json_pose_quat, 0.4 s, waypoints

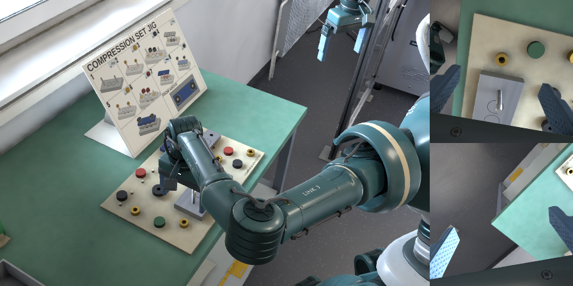R 416 17 326, 0 0 -100, 0 100 0, 110. L 277 521 113, -1 0 -100, 83 56 -1, 95. Base. Camera -366 798 933, 65 -35 -67, -43 -90 5
{"right": {"position": [0.416, 0.017, 0.326], "rotation": [0.000, 0.000, 1.000, 0.000], "gripper": 0.110}, "left": {"position": [0.277, 0.521, 0.113], "rotation": [0.004, -0.469, -0.883, 0.002], "gripper": 0.095}, "base": [0.000, 0.000, 0.000]}

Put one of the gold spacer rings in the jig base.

{"left": {"position": [0.276, 0.522, 0.066], "rotation": [0.005, -0.469, -0.883, 0.003], "gripper": 0.041}}
